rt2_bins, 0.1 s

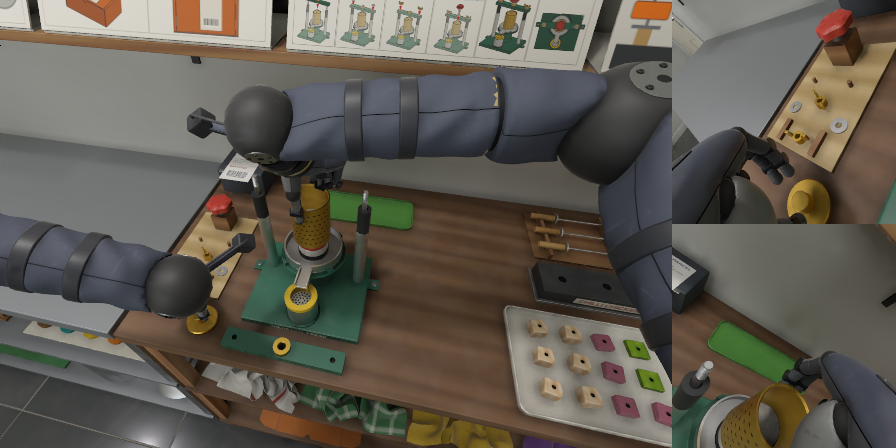R 511 96 213, 0 -2 -100, 96 -27 0, 60, tips 15 9 125, 24 84 125, 7 84 125, -10 42 56, -22 42 51. L 385 291 55, 0 1 -100, -58 -81 -1, 36, tips 15 -21 124, 24 -72 125, 6 -73 125, -10 -40 66, -21 -39 60. Base. Camera 130 9 572, 68 8 -73, 11 -99 0

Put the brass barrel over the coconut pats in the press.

0 128 128 126 128 128 128 134 128 128 128 128 128 128 128 128 128 128 128 128 128 128 128 128 128 128 128 128 128 159 128 128 128 128 128 128 128 128 128 128 128 128 128 128 128 128 128 128
